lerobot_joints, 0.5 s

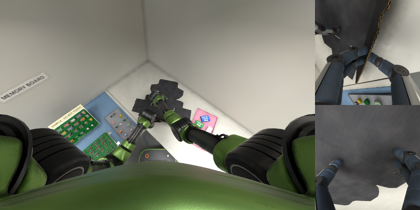R joints -29 24 52 -41 -75 -69, 586 -24 20, 15 9 -98, -39 92 3, 101, tips 0 -60 145, 12 58 146, -12 58 146. L joints -31 -9 100 4 -97 31, 413 55 56, 53 0 -85, -85 1 -53, 0, tips 0 7 143, 12 -6 145, -12 -10 145. Torso joints 812. Base. Head 0 63. Camera 94 0 938, 45 0 -89, 0 -100 0
{"right_j1.pos": -28.5, "right_j2.pos": 23.5, "right_j3.pos": 51.6, "right_j4.pos": -41.1, "right_j5.pos": -74.6, "right_j6.pos": -69.2, "right_grip.pos": 80, "right_thumb_x.pos": 0.0, "right_thumb_y.pos": -59.9, "right_thumb_z.pos": 144.9, "right_index_x.pos": 11.5, "right_index_y.pos": 58.5, "right_index_z.pos": 146.4, "right_middle_x.pos": -11.5, "right_middle_y.pos": 58.2, "right_middle_z.pos": 146.2, "left_j1.pos": -31.4, "left_j2.pos": -9.2, "left_j3.pos": 99.6, "left_j4.pos": 3.8, "left_j5.pos": -97.1, "left_j6.pos": 31.5, "left_grip.pos": 0, "left_thumb_x.pos": 0.0, "left_thumb_y.pos": 6.7, "left_thumb_z.pos": 142.9, "left_index_x.pos": 11.5, "left_index_y.pos": -6.3, "left_index_z.pos": 144.6, "left_middle_x.pos": -11.5, "left_middle_y.pos": -10.3, "left_middle_z.pos": 145.1, "t1.pos": 812.3, "forward.pos": 0.0, "left.pos": 0.0, "turn_left.pos": 0.0, "pan.pos": -0.1, "tilt.pos": 63.0}

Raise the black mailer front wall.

{"right_j1.pos": -30.0, "right_j2.pos": 25.7, "right_j3.pos": 47.1, "right_j4.pos": -42.4, "right_j5.pos": -68.8, "right_j6.pos": -71.9, "right_grip.pos": 78, "right_thumb_x.pos": 0.0, "right_thumb_y.pos": -55.9, "right_thumb_z.pos": 146.1, "right_index_x.pos": 11.5, "right_index_y.pos": 59.5, "right_index_z.pos": 147.6, "right_middle_x.pos": -11.5, "right_middle_y.pos": 58.2, "right_middle_z.pos": 146.2, "left_j1.pos": -31.5, "left_j2.pos": -9.3, "left_j3.pos": 99.8, "left_j4.pos": 4.0, "left_j5.pos": -97.3, "left_j6.pos": 31.7, "left_grip.pos": 0, "left_thumb_x.pos": 0.0, "left_thumb_y.pos": -10.0, "left_thumb_z.pos": 134.1, "left_index_x.pos": 11.5, "left_index_y.pos": 1.9, "left_index_z.pos": 140.4, "left_middle_x.pos": -11.5, "left_middle_y.pos": 9.4, "left_middle_z.pos": 135.2, "t1.pos": 811.9, "forward.pos": 0.0, "left.pos": 0.1, "turn_left.pos": 0.0, "pan.pos": 0.1, "tilt.pos": 63.0}
